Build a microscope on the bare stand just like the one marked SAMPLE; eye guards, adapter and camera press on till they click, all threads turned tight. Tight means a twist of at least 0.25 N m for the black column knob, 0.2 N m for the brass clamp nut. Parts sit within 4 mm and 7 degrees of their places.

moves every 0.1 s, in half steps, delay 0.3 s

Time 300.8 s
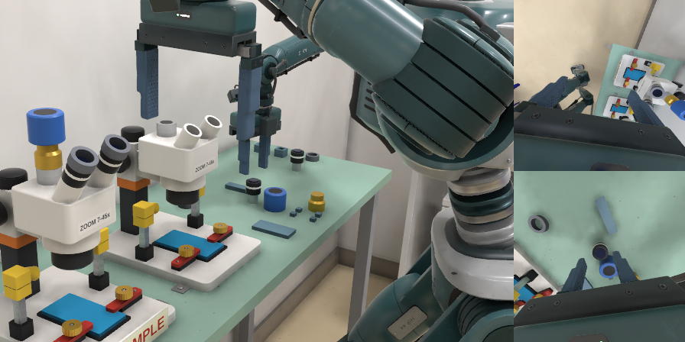C521 R503622579500600500567500574047e556548629 L485550417500600500412500548110e535526370

hold
R500500500
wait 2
R500522500
R500544500
R500554500
R500548500
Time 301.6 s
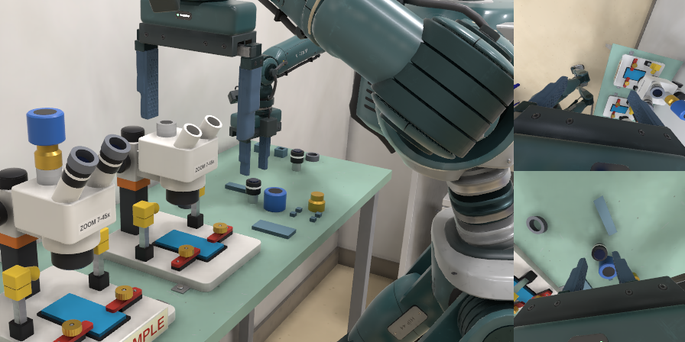C521 R503622579500600500567500574046e555549629 L485550417500600500412500548110e535526370

R502530499
hold
hold
R500498500500500500460
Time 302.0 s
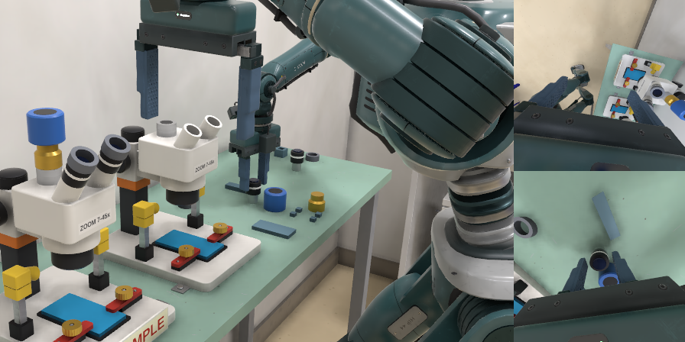C521 R503633579500600500567500574046e553552628 L485550417500600500412500548110e535526370

R498500501500500500460
R498500501500500500460
R500500500500500500467
hold
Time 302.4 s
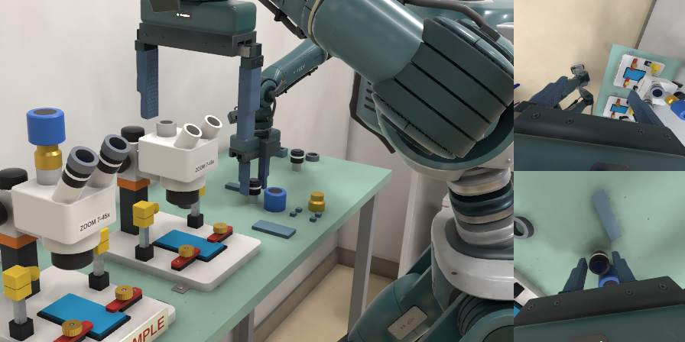C521 R503633579500600500567500574037e553552628 L485550417500600500412500548110e535526370

hold
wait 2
R500476497
R499448493501496502500
R494430474507490505500e490476500
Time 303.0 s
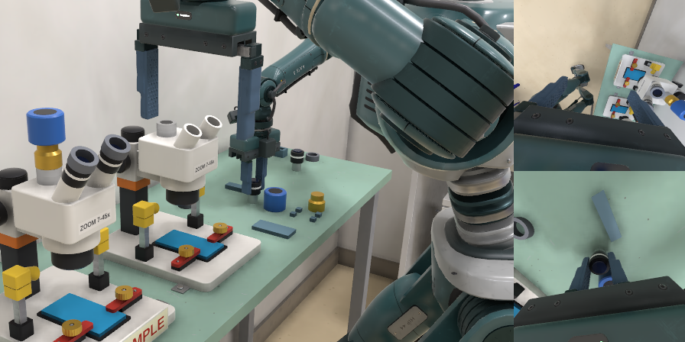C521 R503633579500600500567500574032e553552628 L485550417500600500412500548110e535526370

R491424453509482508500e463470489
R487422442510478510500e451474483
R487420439512476511500e444476478
R487418436513476513500e436468471 Le503496500
